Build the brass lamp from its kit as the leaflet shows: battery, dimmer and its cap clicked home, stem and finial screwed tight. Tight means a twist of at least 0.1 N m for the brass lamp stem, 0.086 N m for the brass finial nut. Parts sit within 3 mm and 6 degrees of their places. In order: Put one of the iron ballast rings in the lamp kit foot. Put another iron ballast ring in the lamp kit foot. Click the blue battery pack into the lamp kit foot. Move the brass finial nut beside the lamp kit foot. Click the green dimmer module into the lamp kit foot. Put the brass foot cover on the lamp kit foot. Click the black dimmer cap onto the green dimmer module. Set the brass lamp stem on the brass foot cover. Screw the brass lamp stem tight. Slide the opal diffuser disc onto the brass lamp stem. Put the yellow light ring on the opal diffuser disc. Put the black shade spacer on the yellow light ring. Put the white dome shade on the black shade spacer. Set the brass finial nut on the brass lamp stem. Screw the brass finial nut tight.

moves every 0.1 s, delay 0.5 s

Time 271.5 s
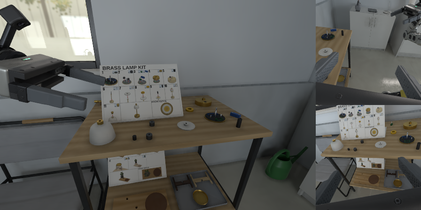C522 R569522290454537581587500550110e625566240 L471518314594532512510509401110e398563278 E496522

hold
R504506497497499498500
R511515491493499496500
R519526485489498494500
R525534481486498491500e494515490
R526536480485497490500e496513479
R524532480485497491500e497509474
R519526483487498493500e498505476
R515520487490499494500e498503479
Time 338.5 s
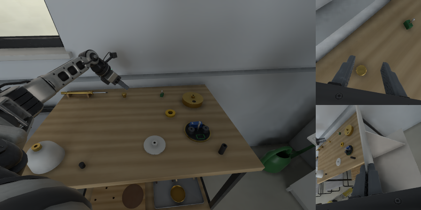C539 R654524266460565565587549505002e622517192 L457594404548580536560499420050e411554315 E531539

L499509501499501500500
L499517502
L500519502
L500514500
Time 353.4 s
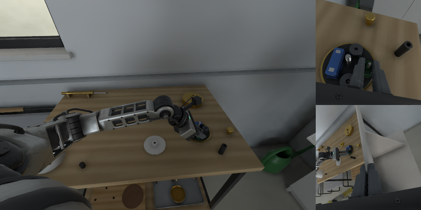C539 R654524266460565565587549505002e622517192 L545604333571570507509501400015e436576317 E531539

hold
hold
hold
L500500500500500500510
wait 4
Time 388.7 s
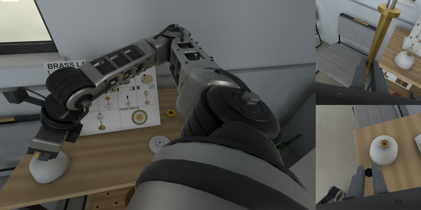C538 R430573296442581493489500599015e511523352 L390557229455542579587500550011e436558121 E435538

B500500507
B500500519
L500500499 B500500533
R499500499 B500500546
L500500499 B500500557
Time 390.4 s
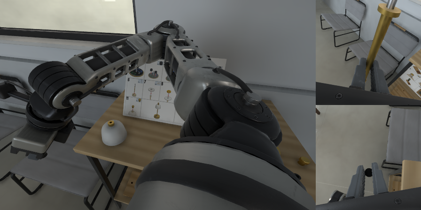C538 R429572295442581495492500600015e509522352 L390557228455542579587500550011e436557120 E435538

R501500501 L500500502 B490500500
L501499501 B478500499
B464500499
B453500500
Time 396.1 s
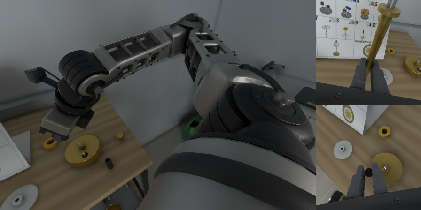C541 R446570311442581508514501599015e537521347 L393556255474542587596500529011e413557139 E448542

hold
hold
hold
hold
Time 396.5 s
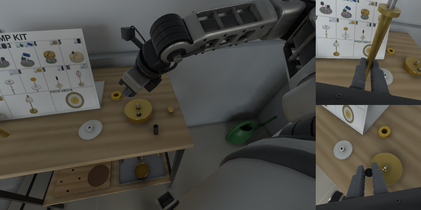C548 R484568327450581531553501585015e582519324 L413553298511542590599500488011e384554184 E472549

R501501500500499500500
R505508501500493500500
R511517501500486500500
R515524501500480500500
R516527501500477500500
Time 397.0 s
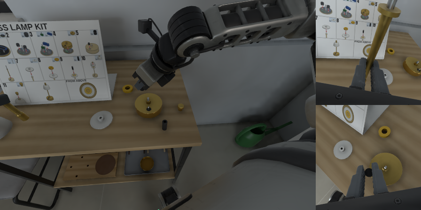C549 R487568328451581533556501583015e585518321 L415553301514542590599500484011e383554188 E474549

R515526501500478500500
R514523501501480500500
R511518500501484500500
R508514500500489500500
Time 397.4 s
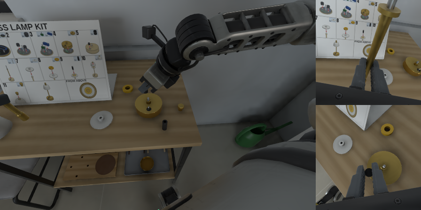C549 R490572328447581526544500590015e590521319 L415553301514542590599500484011e383554188 E474549

R504508500500494500500
hold
hold
hold
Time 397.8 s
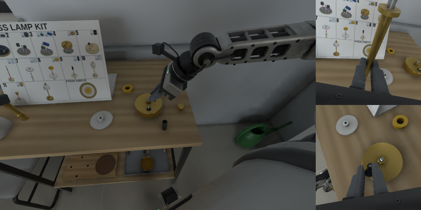C549 R497583329442581509515500599015e598526313 L415553301514542590599500484011e383554188 E474549

R490500500
R480501500500500499500
R480506500e479497516
R487510500
R495511500
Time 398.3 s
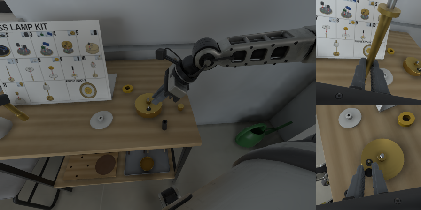C549 R498586329441581505508500600015e600528312 L415553301514542590599500484011e383554188 E474549

R499511500
R500507500
hold
R500500500
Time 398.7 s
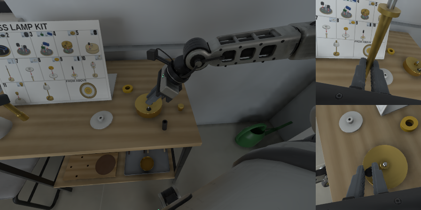C549 R492587329442581504508500600015e594527317 L415553301514542590599500484011e383554188 E474549

hold
hold
R500501500
R500502500
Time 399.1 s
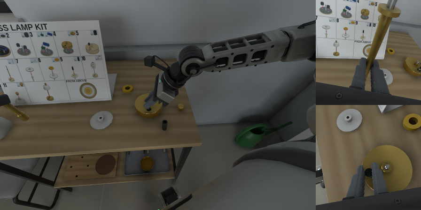C549 R491591329442581504508500600015e592528318 L415553301514542590599500484011e383554188 E474549

R500503500
R500505500
R500506500
R500507500
R500508499
R500507499
R500507499
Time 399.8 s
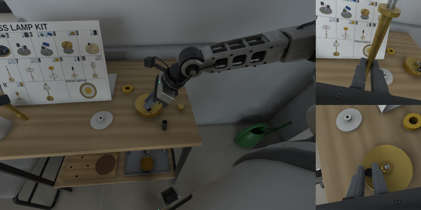C549 R491592329442581505508500600015e592529318 L415553301514542590599500484011e383554188 E474549

R500511499
R500513498499500500500
R500516498
R500517498
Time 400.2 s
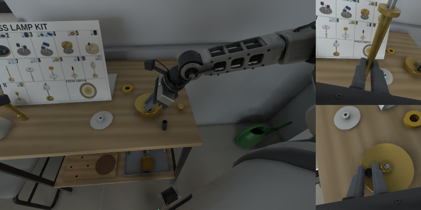C549 R490594329442581505508499600015e591530319 L415553301514542590599500484011e383554188 E474549

R501515498
R501510498
R501505498
R501504498
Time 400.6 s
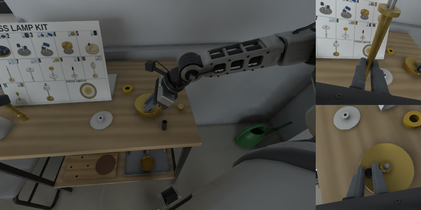C549 R490595330440580506508499600015e592531319 L415553301514542590599500484011e383554189 E474549

hold
hold
hold
R500500500500500500500
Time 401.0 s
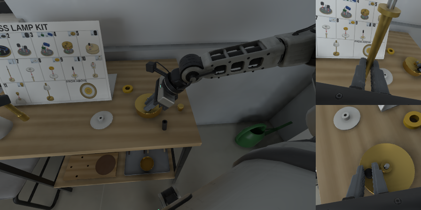C549 R490595330440580506508499600015e592531318 L415554301514542590599500484011e383554188 E474549

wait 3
R500500500500500500510 L512501504500503500500
R500498500500500500509 L525502509500506500500
R501490499499499499500 L539502514500509500500
R502480499 L548503516500511500500
R508478502500499501500 L554503517500513500500
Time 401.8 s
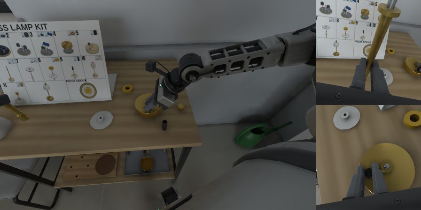C549 R490595329440580506508499600015e592531318 L415553301514542590599500484011e383554188 E474549

R516482507500498504500 L555504517500514500500
R529493513500496507500 L554505518500513500500
R538501517500495509500 L553507518500513500500
R538506516500495508500 L554508517500513500500
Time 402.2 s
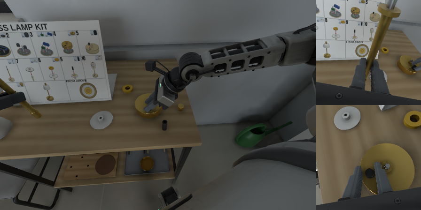C549 R491594329441580505507500600024e592530318 L424554305521542588597500477011e384561197 E474549

R531507513501495507500 L553510516500513499500
R518505508 L552511517501513499500
L552512517501513500500
R501500500500500500500 L549513515500512500500
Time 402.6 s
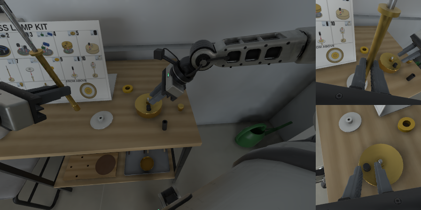C549 R500587333435576502503500600024e604530308 L450556313539542582590500457011e392573223 E474549

R500500500 L545512514500511500500
L538510512500510499500
L531509510500508499500
L524507508500506500500
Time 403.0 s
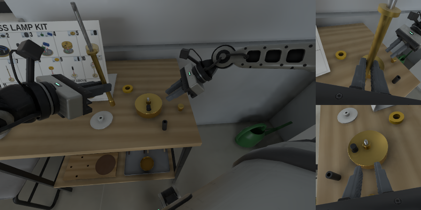C549 R510589337429571499498499600024e609531302 L473561320555542573580500440011e402577239 E474549

L517505506500504500500
L508502503
L502501501
L500500500
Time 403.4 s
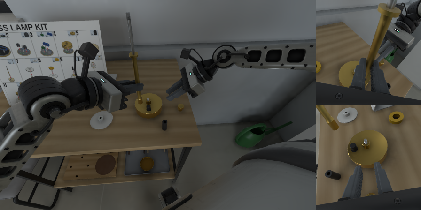C549 R511589337429571499498500600024e609531302 L490565325564542564570500429011e410578247 E474549

hold
L499500501
L495501510
L491501521500501500500
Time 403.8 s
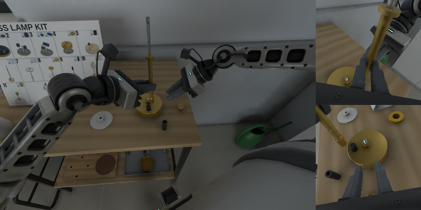C549 R511589337429571499498500600024e609531302 L497567328568542560566500425011e414578251 E474549

L491501524
L491501522
L494505513
L497508505
L500507500
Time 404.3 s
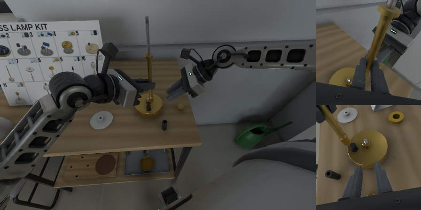C549 R511589337429571499498500600024e609531302 L496568332569543559565500424011e414577252 E474549

hold
L500500500
hold
L500500500
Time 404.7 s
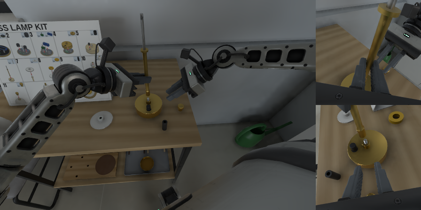C549 R511589337429571499498500600024e609531302 L493570338569542559565500424011e415576254 E474549

hold
L500501500
L500503500
L500505500
L500506500
L500506500
L500506500
L500505500
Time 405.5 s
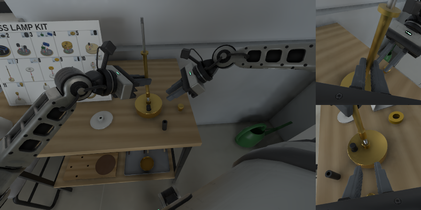C549 R511589337429571499498500600024e609531302 L493571338569542559565500424011e415576254 E474549

L500505500
L500505500
L500505500
L500505499
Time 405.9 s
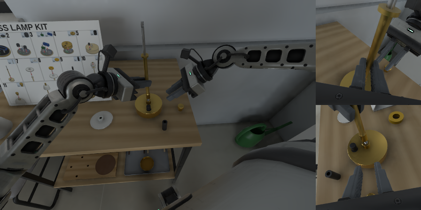C549 R511589337429571499498500600024e609531302 L493573338569542559565500424011e415577253 E474549

L500500500
hold
hold
hold
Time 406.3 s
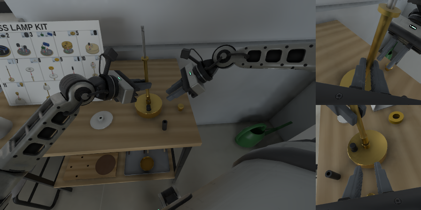C549 R511589337429571499498500600024e609531302 L493575339569542559565500424011e415578252 E474549

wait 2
E500499
E502487
E505465
E507447
E506447
hold
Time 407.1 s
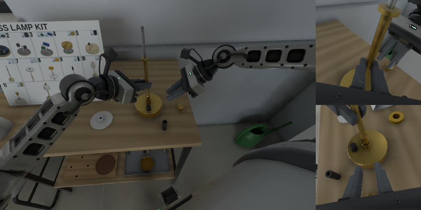C549 R511589337429571499498500600024e609531302 L493575339569542559565500424011e415578252 E474549

hold
hold
hold
hold
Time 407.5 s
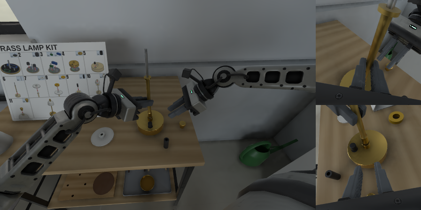C541 R513592335429571500500500600024e610534298 L495578337570542558564500423011e415581252 E475541

hold
hold
R500489499500495497503 L500500499500500500511
R501477498501488494500 L499502499
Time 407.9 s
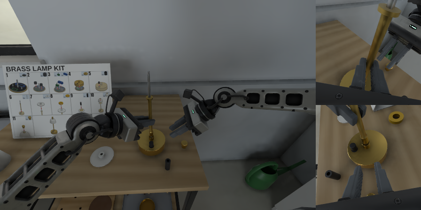C536 R513594334429571501501500600024e611536296 L496580336570542557563500422011e416583252 E476536

R502464498502482491500 L494509495499500502493
R502457497502478489500 L488518490497500504500
R502453497503477487500 L483526485495500506500
R502451497504476487500 L481531483494500506500
R502450498505475488500e474478523 L485530487496500505500
R502450498506475488500e471474522 L491528492
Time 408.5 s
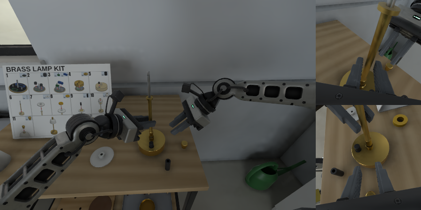C536 R514588334434575494490499599027e610535298 L496581336570542557563500422019e415583252 E476536

R501451499507475488500e469473520 L496522497499500501500
R500451500508475489500e469474517 L499516499
R498451501509475491500e468473514 L500510501
R497451501509476492500e468471510 L500507500
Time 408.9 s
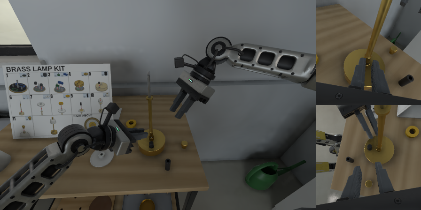C536 R515567333453586479457499590027e603530306 L489592330566551554563500423012e411584246 E476536

R492456501509478493500e468469506 L500506500
R486463502510479494500e469467501 L500506500
R476475503510480495500e466466499 L500507500
R467486503510480495500e464468497 L499510499
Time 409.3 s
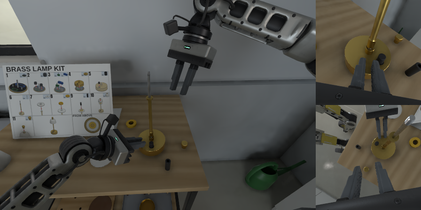C536 R515546333476594476427499568027e591519314 L487600328566553554563500423012e410586242 E476536

R464497504509482497500e466476497 L499510499
R468504504509484498500e473487499 L499510499
R478510504507487499500e483497502
R487513502505490499500e492502503
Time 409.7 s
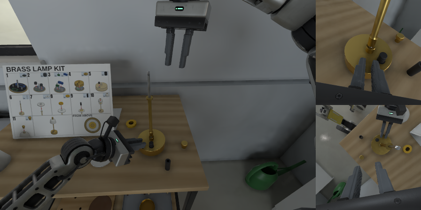C536 R511528333492598484409499541027e577506317 L487601329566552554563500422012e410587242 E476536

R494510502503494500500e498503501
hold
hold
hold
